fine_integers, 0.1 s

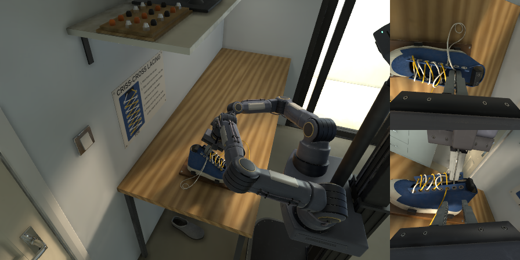R 545 -123 155, 34 84 -41, 83 -6 56, 30. L 548 -30 168, 36 -3 -93, 93 -7 36, 3. Base. Camera 363 818 1047, 21 -73 -65, -96 -28 0
54497,-12331,15489,-14664,-19314,-15115,2977,54754,-3024,16758,20896,19339,3553,267,0,0,0

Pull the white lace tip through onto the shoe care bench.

54572,-12323,15500,-14660,-19329,-15119,2377,55050,-3056,16377,20896,19330,3554,327,2,1,1
